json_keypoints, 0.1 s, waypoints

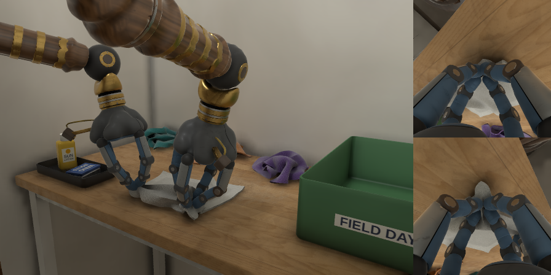R 378 -108 38, 1 26 -97, -1 97 26, 5, tips 0 -12 178, 15 2 178, 5 12 177, -15 0 179. L 377 58 39, 0 -26 -97, 0 97 -26, 5, tips 0 8 177, 5 -5 178, -1 -17 172, -18 -4 178. Base. Camera -181 -481 339, 83 50 -25, 52 -86 0
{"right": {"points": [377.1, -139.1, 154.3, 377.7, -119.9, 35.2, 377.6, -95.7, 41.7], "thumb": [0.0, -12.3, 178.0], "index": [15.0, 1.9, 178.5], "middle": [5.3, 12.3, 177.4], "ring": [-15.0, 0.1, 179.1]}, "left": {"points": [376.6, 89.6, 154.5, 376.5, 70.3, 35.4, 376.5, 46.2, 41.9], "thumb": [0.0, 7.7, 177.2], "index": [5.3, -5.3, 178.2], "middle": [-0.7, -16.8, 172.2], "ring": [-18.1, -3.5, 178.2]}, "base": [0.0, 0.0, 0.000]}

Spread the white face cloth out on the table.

{"right": {"points": [376.9, -140.2, 154.5, 377.2, -123.7, 34.5, 377.0, -92.4, 43.3], "thumb": [0.0, -21.7, 176.9], "index": [20.3, 0.1, 176.4], "middle": [1.1, 20.6, 176.1], "ring": [-20.1, 0.3, 176.2]}, "left": {"points": [376.6, 91.0, 154.6, 376.3, 76.6, 34.0, 376.3, 40.3, 44.2], "thumb": [0.0, 20.3, 177.4], "index": [18.5, -1.7, 176.9], "middle": [0.1, -24.3, 176.1], "ring": [-21.2, 0.0, 176.1]}, "base": [0.0, 0.2, 0.000]}
